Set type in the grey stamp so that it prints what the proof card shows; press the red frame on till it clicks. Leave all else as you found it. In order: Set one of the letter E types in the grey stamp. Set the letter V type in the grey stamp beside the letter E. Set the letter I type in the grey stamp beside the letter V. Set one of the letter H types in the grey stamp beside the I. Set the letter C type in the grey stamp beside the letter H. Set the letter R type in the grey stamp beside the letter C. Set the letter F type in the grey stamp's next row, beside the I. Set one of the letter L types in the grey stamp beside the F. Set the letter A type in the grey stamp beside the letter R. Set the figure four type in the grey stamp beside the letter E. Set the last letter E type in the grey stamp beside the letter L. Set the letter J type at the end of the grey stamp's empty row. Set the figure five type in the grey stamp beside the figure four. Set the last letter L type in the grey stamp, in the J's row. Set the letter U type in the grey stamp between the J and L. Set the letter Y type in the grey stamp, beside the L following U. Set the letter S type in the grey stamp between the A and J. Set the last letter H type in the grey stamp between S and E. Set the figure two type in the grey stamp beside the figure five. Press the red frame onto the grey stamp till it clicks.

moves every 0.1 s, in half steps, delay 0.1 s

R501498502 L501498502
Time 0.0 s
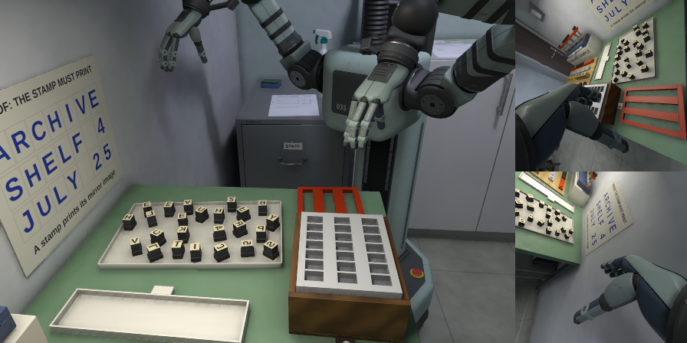C528 R457546475501600500428501431081t513490603i518589604m503590605r489590602e496510553 L545564399501600501572499570081t513510603i518411604m503411605r489410602e627521425

R511502507
R525508515
R539510523
R548512528
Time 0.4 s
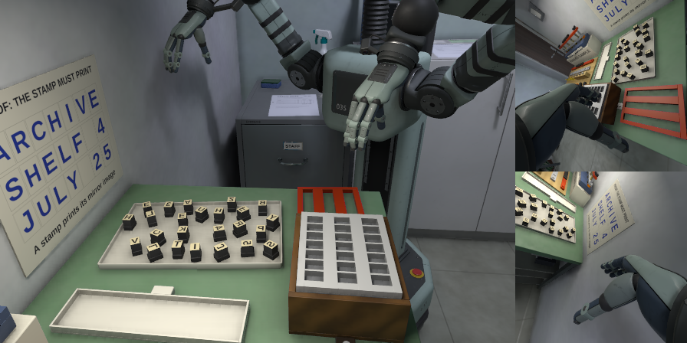C528 R461547477501600500428501431081t513490603i518589604m503590605r489590602e496510555 L545564399501600501572499570081t513510603i518411604m503411605r489410602e627521425

R554516531
R559518532
R563520534
R569522537
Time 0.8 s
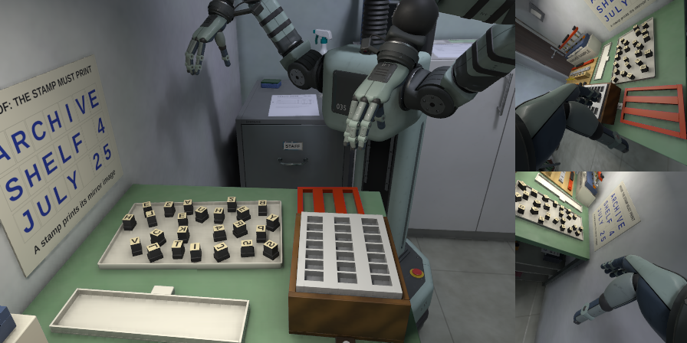C528 R472551483501600500428500431081t513490603i518589604m503590605r489590602e497511564 L545564399501600501572499570081t513510603i518411604m503411605r489410602e627520425

R573522539
R573520539
R573522539e507504528
R573522539e503506523
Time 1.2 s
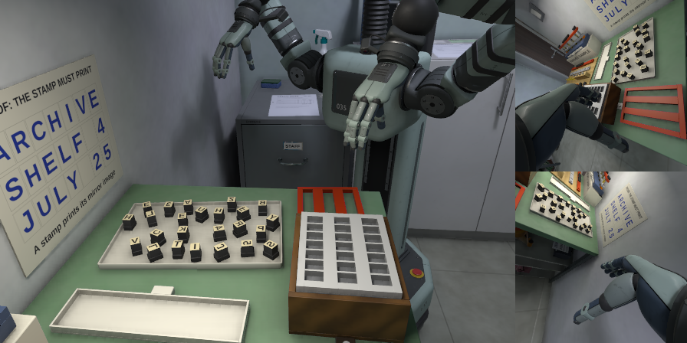C528 R488556491501600500428500431081t513490603i518589604m503590605r489590602e499511572 L545564399501600501572499570081t513510603i518411604m503411605r489410602e627520425

R569522537e501506517
R565520535e499504511
R559518532e501502507
R554516528500500500500e501500504
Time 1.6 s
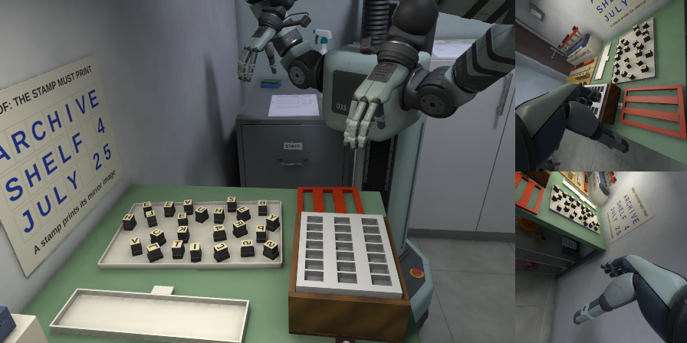C528 R502560498501600500428500431081t513490603i518589604m503590605r489590602e500512576 L545564399501600501572499570081t513510603i518411604m503411605r489410602e627520425

R549514525e503500503
R542512523e504500502
R528508516e503500500
R513504507
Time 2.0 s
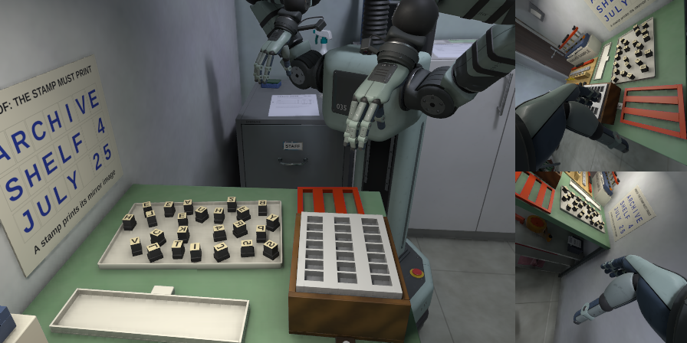C528 R511563503500600500428500431081t513490603i518589604m503590605r489590602e500512578 L545564399501600501572499570081t513510603i518411604m503411605r489410602e627521425

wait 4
R503498503
hold
R503498503
hold
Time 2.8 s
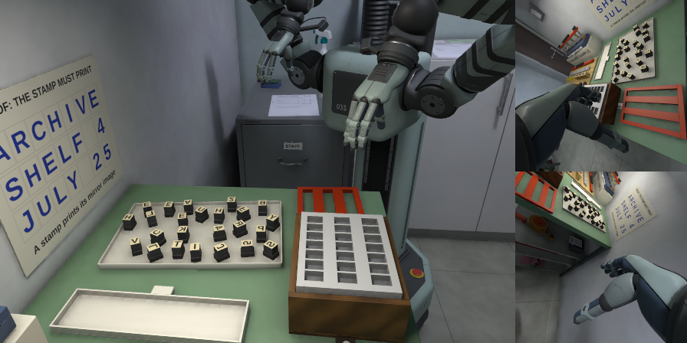C528 R513564503501600500428501431081t513490603i518589604m503590605r489590602e501512578 L545564399501600501572499570081t513510603i518411604m503411605r489410602e627521425

hold
B501500499
B508499490
B520497475
B532494459
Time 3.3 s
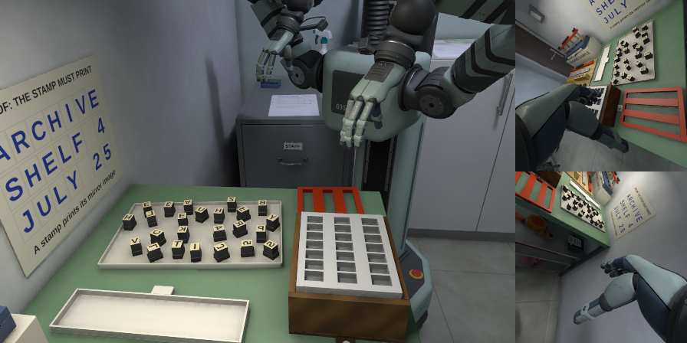C528 R512563504500600500427500432081t513490603i518589604m503590605r489590602e500512578 L542564399500600501573500568081t513510603i518411604m503411605r489410602e625521424

L490504498 B543491447
R492502500 B550489438
B554488433
B554489432
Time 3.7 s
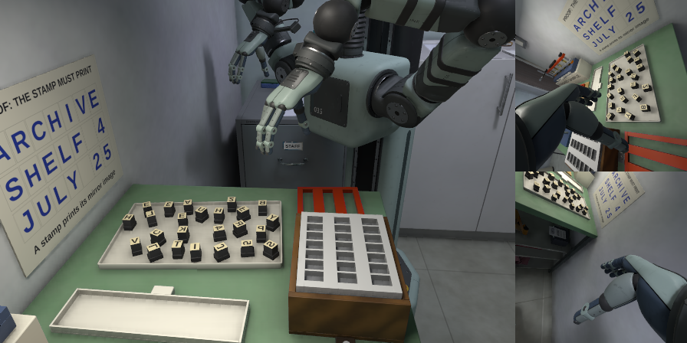C528 R491564507501600500416501445081t513490603i518589604m503590605r489590602e494512581 L504564398501600501583499555081t513510603i518411604m503411605r489410602e594521411

B550490437
B543491445
B534493457
B522496472
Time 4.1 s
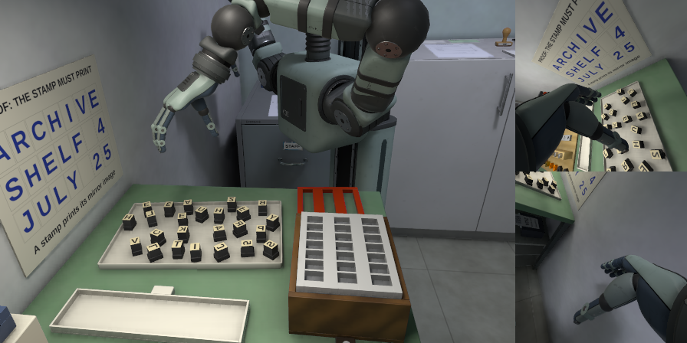C528 R470564514501600500408501461081t513490603i518589604m503590605r489590602e487512587 L464564405501600501592499539081t513510603i518411604m503411605r489410602e554521401

hold
hold
hold
hold
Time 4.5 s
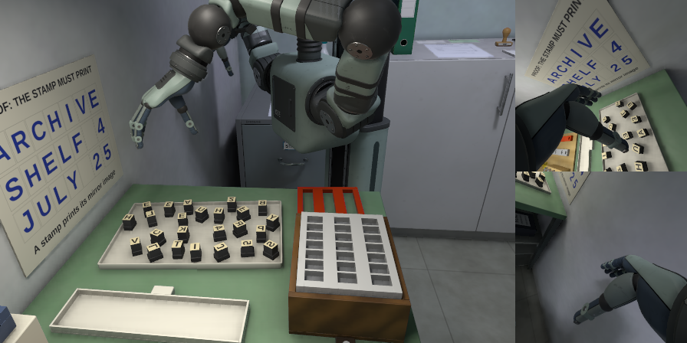C528 R468563516500600500407500464081t513490603i518589604m503590605r489590602e485512589 L458564407501600500593499537081t513510603i518411604m503411605r489410602e543521399

hold
hold
hold
hold
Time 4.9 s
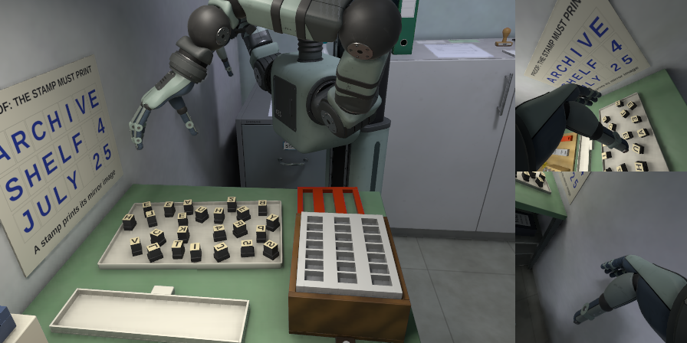C528 R467564516501600500407501464081t513490603i518589604m503590605r489590602e485512589 L457564407501600501593499537081t513510603i518411604m503411605r489410602e543521399

R504498502
R502490501e498490499 L502490501e497490501
R500476500e498476499 L500476500e497476501
R502460501e500462500 L502458501e497462501
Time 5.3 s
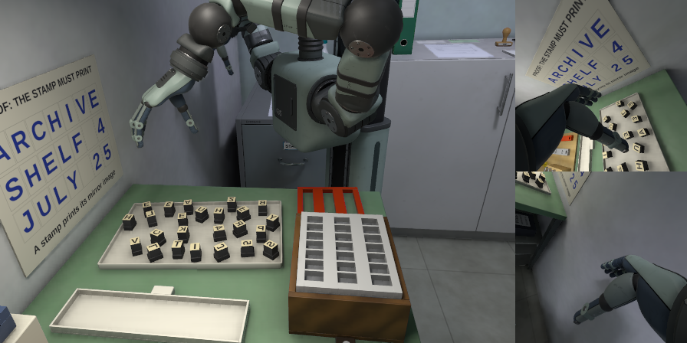C528 R468562516501600500407500464081t513490603i518589604m503590605r489590602e485512589 L457563407501600501593499537081t513510603i518411604m503411605r489410602e543520399

R502448501e503456499 L502448501e498454504
R502446501e501456498 L501446503e498452504
R501454503e498458499 L502454501e499456502
R501460503e498458499 L502458501e498458499
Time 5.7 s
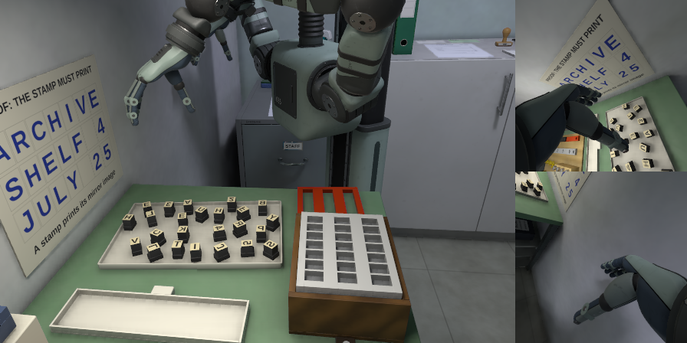C528 R468551516501600500407500464081t513490603i518589604m503590605r489590602e486503589 L457552407501600501593499536081t513510603i518411604m503411605r489410602e543511400

R502460501e500458500 L502458501e498458499
R502464501e498460499 L502464501e497462496
R502480501e494470499 L502480501e498472495
R502494501
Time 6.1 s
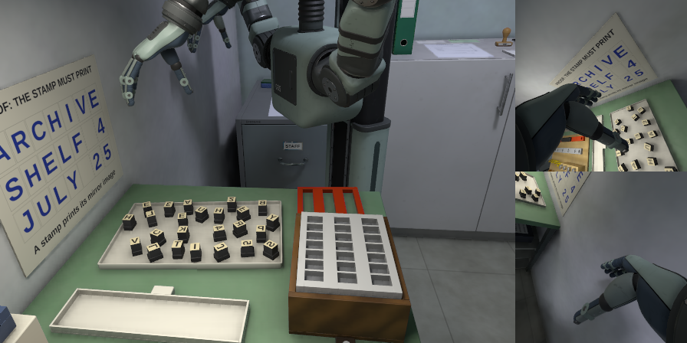C528 R467544516501600500407500464081t513490603i518589604m503590605r489590602e486494589 L457545407501600501593499536081t513510603i518411604m503411605r489410602e543502400

hold
hold
hold
hold
E509502
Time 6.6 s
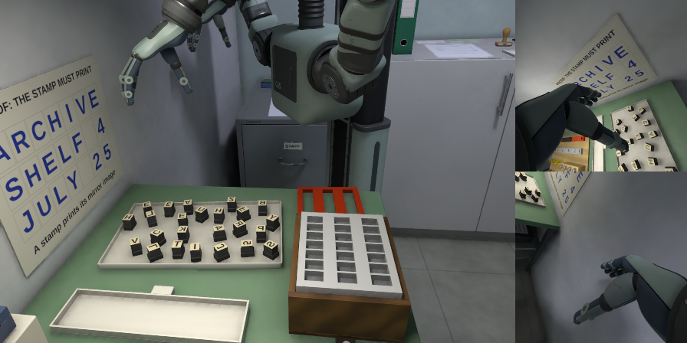C528 R467544516501600500407500464081t513490603i518589604m503590605r489590602e485492589 L457544407501600501593499537081t513510603i518411604m503411605r489410602e543501399

E533507
E566515
E599522
E623527
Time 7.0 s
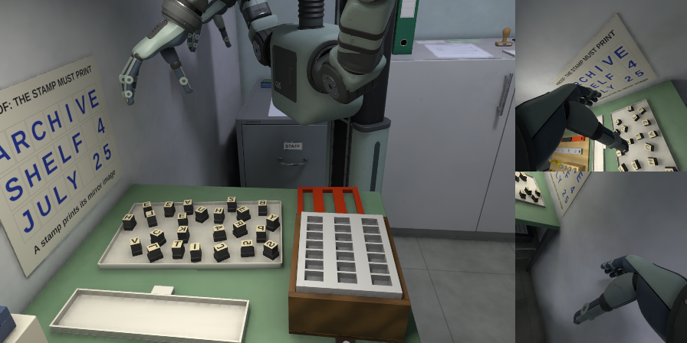C528 R467544516501600500407500464081t513490603i518589604m503590605r489590602e485492589 L457544407501600501593499537081t513510603i518411604m503411605r489410602e543500399

E633529
E627528
E605524
E572516
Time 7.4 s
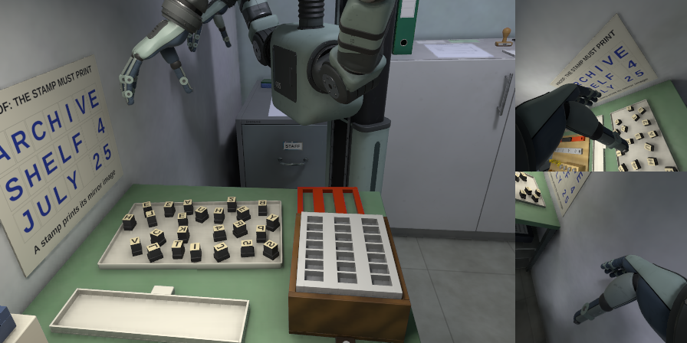C528 R467544516501600500407500464081t513490603i518589604m503590605r489590602e485492589 L457544407501600501593499537081t513510603i518411604m503411605r489410602e543500399

hold
hold
hold
hold
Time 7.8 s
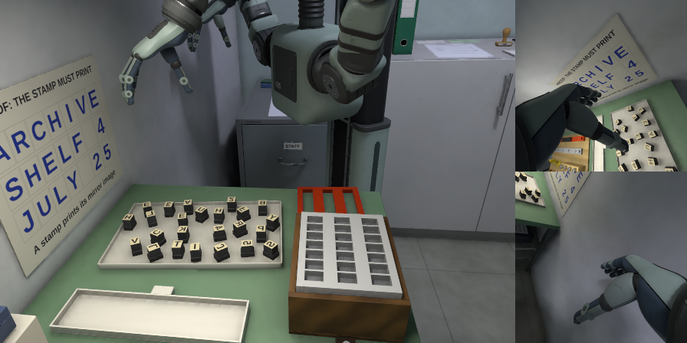C528 R467544516501600500407500464081t513490603i518589604m503590605r489590602e485492589 L457544407501600501593499537081t513510603i518411604m503411605r489410602e543500399

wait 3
Lm500501500
Li498500500m500516499r500509501
Li497500500m500537488r500536496
Li496500500m501546468r502553473
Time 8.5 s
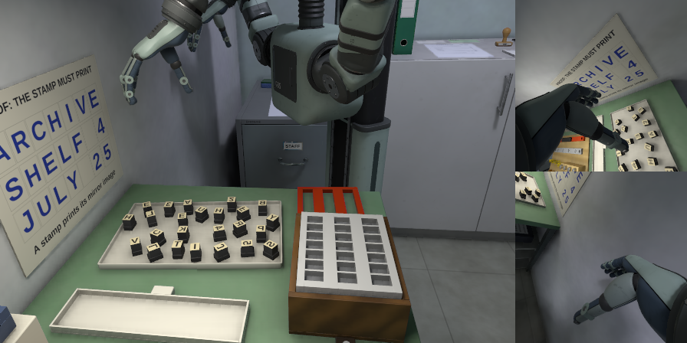C528 R467544516501600500407500464081t513490603i518589604m503590605r489590602e485492589 L457544407501600501593499537081t513510603i517411604m503415605r489412602e543500399

Li497500500m502534464r502543457
Lm501515474r502519463
hold
Lm500501494r500501494
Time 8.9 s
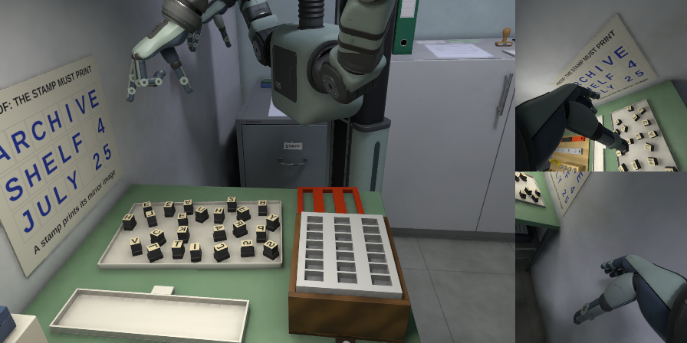C528 R467544516501600500407500464081t513490603i518589604m503590605r489590602e485492589 L457544407501600501593499537061t513511603i513411604m505463567r491467561e543500399

Lm500500496r500499496
L500498502500504500500t500497501i500503501
L498498502500512500500t500493501i500507501
L492498499500528500500t500490501i500509501
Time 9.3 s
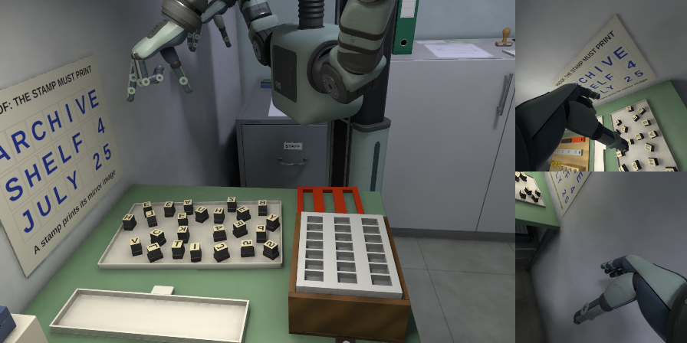C528 R467544516501600500407500464081t513490603i518589604m503590605r489590602e485492589 L457544407501600501594499535060t513510603i513412604m505463563r491466556e543501399

L486498499500544500500t500489500i500510500
L480500500500558500500t500489500i500510500
L475500498498568500500t500489500i500510500
L473506499498574500500t500489500i500510500
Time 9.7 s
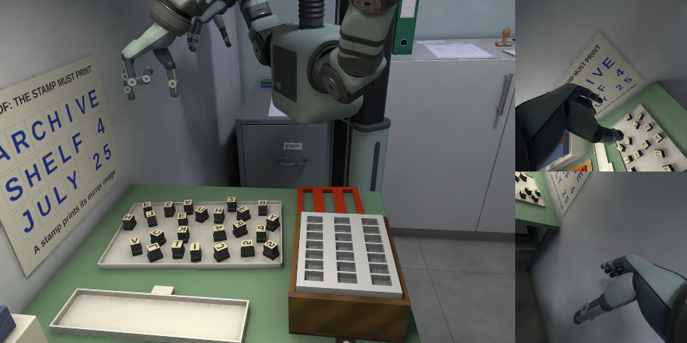C528 R467543516501600500407500464081t513490603i518589604m503590605r489590602e485492589 L453544407501600500600499499038t513495605i513426605m505463563r491466556e542504396

L476516500500574500500t500490500i500505500
L474534501500574500500t500497500i500505500
L473554499498576502500t500499500i500505500
L473572499498576502500t500498500
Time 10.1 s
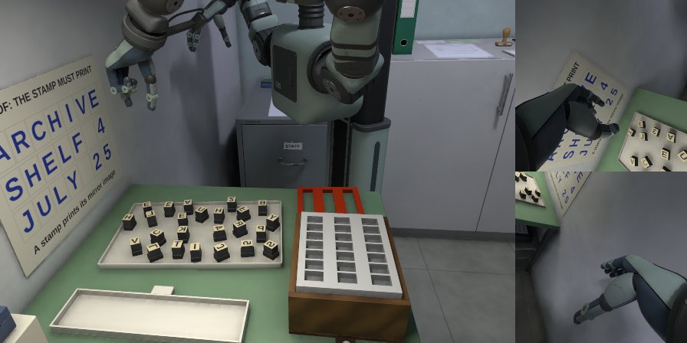C528 R467543516501600500407500464081t513490603i518589604m503590605r489590602e485492589 L447550406501600500585499447024t513486605i513435605m505463563r491466556e535506396

L475584498500574500500t500495499i500505499r500500499
L478582500500566500500t501484497i501515497m500500498r500500497
L482572501500556500500t499499500i499500500m501500500r500501500
L488554502500540500500t500494499i500505499m500500499r501500500
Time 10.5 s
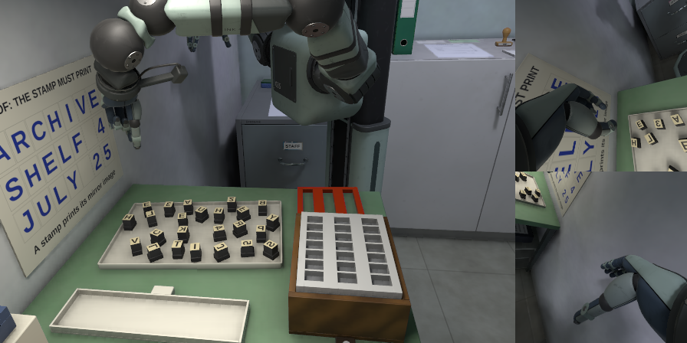C528 R467544516501600500407501464081t513490603i518589604m503590605r489590602e485492589 L442567406501600500548500412010t513477603i514445604m505464561r491466554e521511398

L494534501500524502500t499507501i499493501m500500501r500500501
L500516500500510502500t500505501
hold
hold
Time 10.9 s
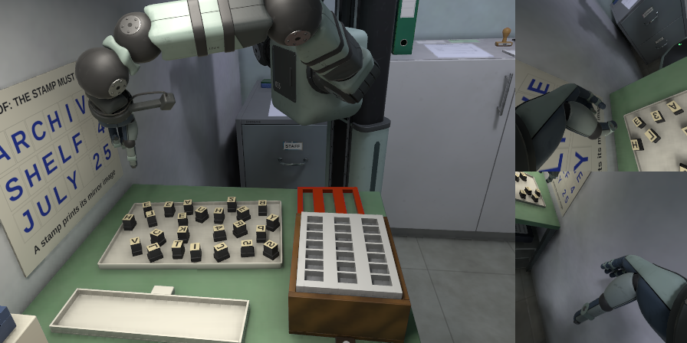C528 R467544516501600500407500464081t513490603i518589604m503590605r489590602e485492589 L440574406500600500533500406018t513482604i513439605m505464562r491466555e513514400

L500498502
hold
hold
hold
hold
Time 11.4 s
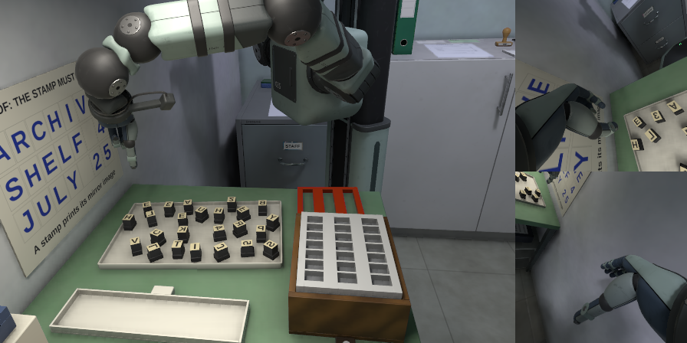C528 R467544516501600500407500464081t513490603i518589604m503590605r489590602e485492589 L440574406500600500533500406019t513483605i513439605m505464562r491466555e513514400

hold
hold
L504498501
L505496503
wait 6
L506506499t500497500i500502501
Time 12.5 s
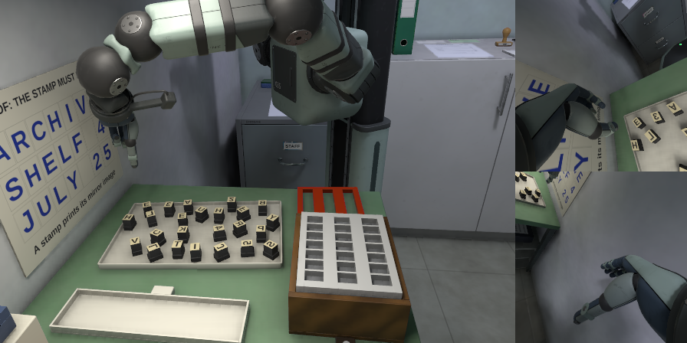C528 R467544516501600500407500464081t513490603i518589604m503590605r489590602e485492589 L440573406500600500533500406019t513483605i513439605m505464562r491466555e513514399

L510514498t500495499i500502500
L508526499t501485497i502513498m500500498r500500499
L504536501t500499500i500502500m500500501r500500501
L502550502t500494499i500507499m500500499r500500499
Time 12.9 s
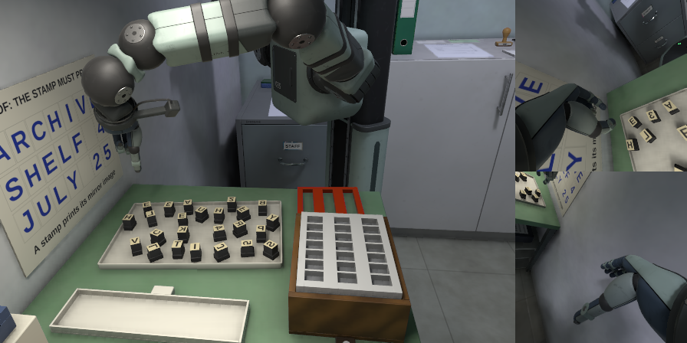C528 R467543516501600500407500464081t513490603i518589604m503590605r489590602e485492589 L441578405500600500533500406007t513474603i514446604m505464561r491466555e514515398

L500558502t500506501i499496501m500500501r500500501e489534486
L500554502
L502544500t500505501
L502530502
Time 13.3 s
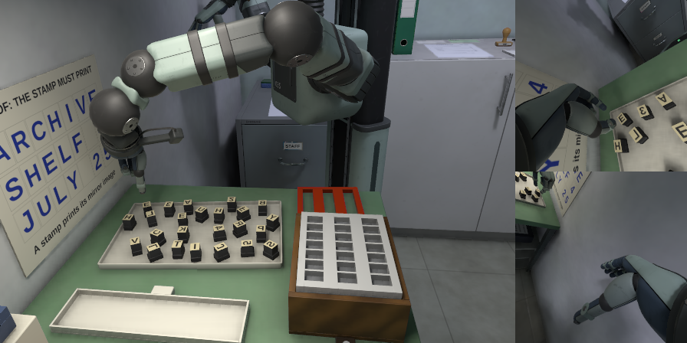C528 R467544516501600500407501464081t513490603i518589604m503590605r489590602e485492589 L441589405500600500533500406012t513478604i513443605m505464562r491466556e513521395

L502516502
L502506502
hold
hold
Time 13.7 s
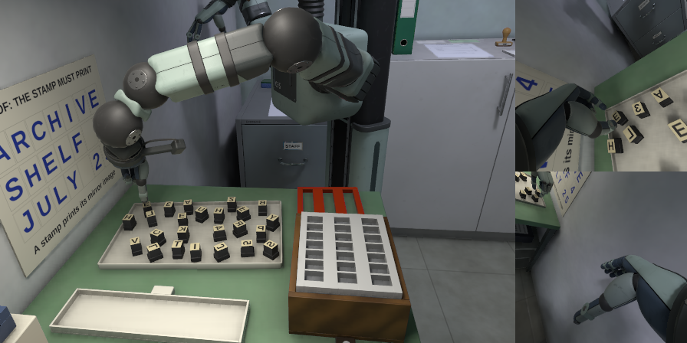C528 R467544516501600500407500464081t513490603i518589604m503590605r489590602e485492589 L442593405500600500533500406014t513480604i513442605m505464562r491466556e513523395

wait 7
L500506502
L500514502498498500500
L502522502
L502528502
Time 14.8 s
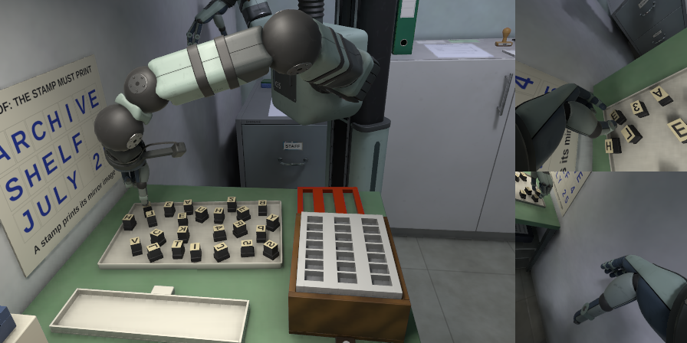C528 R467544516501600500407500464081t513490603i518589604m503590605r489590602e485492589 L441594405500600499534500406014t513480604i513442605m505464562r491466556e512524394

L502526502
L502518502
hold
hold
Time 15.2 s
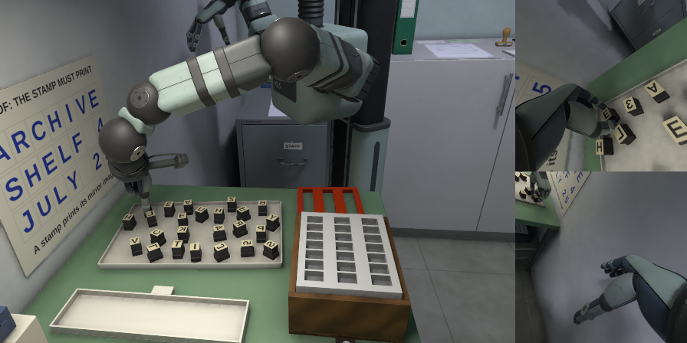C528 R467544516501600500407501464081t513490603i518589604m503590605r489590602e485492589 L442600405500600499534499406014t513480604i513442605m505464562r491466556e512526394

hold
Lt500496500i500504500
L502498500502500500500t500494500i500505500
Li500506500
Lt500495500i500505500
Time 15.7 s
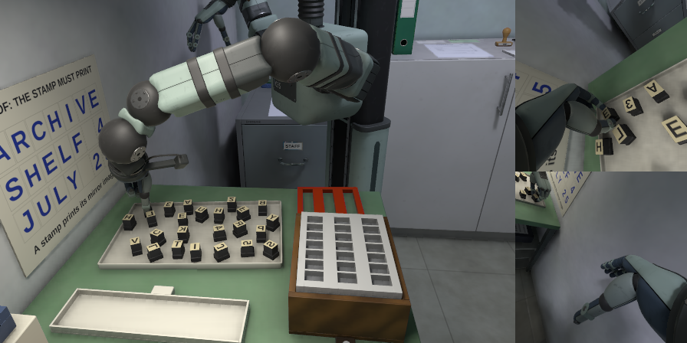C528 R467544516501600500407500464081t513490603i518589604m503590605r489590602e485492589 L442600405500600500534500406008t513476605i513446606m505464562r491466556e512526393

Lt500498499i500503499
Lt500494498i501507497m500500499r500500499
L502488502t501490497i502511496m500500497r500500497
L502474502t501488497
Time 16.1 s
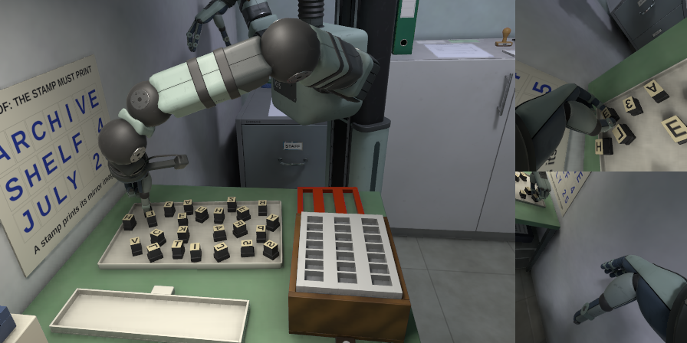C528 R467544516501600500407500464081t513490603i518589604m503590605r489590602e485492589 L442600405500600500534500406007t513475604i513448605m505464562r491466555e512526393

L506450499500494500500m500500497r500500498
L511430494498484500500m500500497r500500498
L521414484500470500500r500500498
L530412476500454500500m500500497r500500498e568476482
